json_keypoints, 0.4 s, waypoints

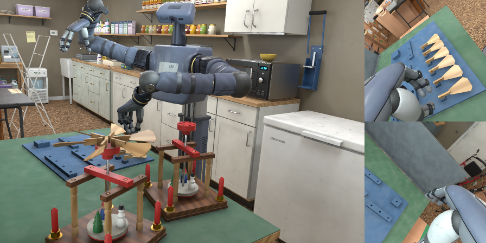R 461 -228 412, 0 0 -100, 100 0 0, 96, tips 15 -12 123, 21 106 124, 4 106 125, -13 107 122, -28 104 102. L 502 201 141, 0 1 -100, 4 100 1, 15, tips 15 -32 123, 24 -63 125, 6 -62 125, -10 -40 66, -22 -39 59. Base. Camera 1237 1057 466, -74 -63 -24, -66 75 5
{"right": {"points": [461.0, -228.2, 532.1, 402.9, -228.2, 412.2, 518.9, -228.2, 412.1], "thumb": [15.0, -12.0, 123.1], "index": [21.1, 105.7, 124.2], "middle": [4.0, 106.3, 125.3], "ring": [-12.5, 106.7, 121.6], "little": [-28.1, 104.4, 102.2]}, "left": {"points": [502.0, 200.4, 260.7, 502.3, 218.6, 140.8, 500.9, 183.6, 140.6], "thumb": [15.3, -32.4, 123.4], "index": [23.6, -62.7, 124.7], "middle": [6.4, -62.2, 125.0], "ring": [-9.7, -39.9, 65.5], "little": [-21.5, -39.0, 58.9]}, "base": [0.0, 0.0, 0.000]}

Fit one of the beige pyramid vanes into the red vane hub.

{"right": {"points": [461.2, -228.5, 532.3, 403.1, -228.4, 412.3, 519.1, -228.5, 412.2]}, "left": {"points": [494.9, 169.4, 188.2, 496.9, 189.3, 68.3, 493.0, 150.3, 68.1], "thumb": [15.3, -28.9, 125.1], "index": [23.6, -63.9, 125.7], "middle": [6.4, -63.9, 125.4], "ring": [-9.8, -39.9, 66.5], "little": [-21.5, -38.9, 59.6]}}
